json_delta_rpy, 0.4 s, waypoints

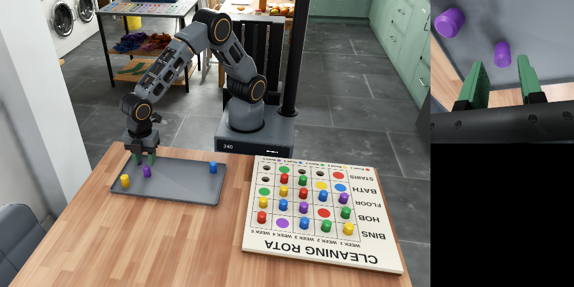R 454 -267 1003, 0 0 -100, -4 100 0, 38. Base. Camera 1215 131 1665, -79 -18 -59, -21 98 -1

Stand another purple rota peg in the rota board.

{"arm": {"position": {"x": 0.1, "y": 0.8, "z": -35.3}, "rotation": {"roll": 0.1, "pitch": 0.0, "yaw": -0.1}}}
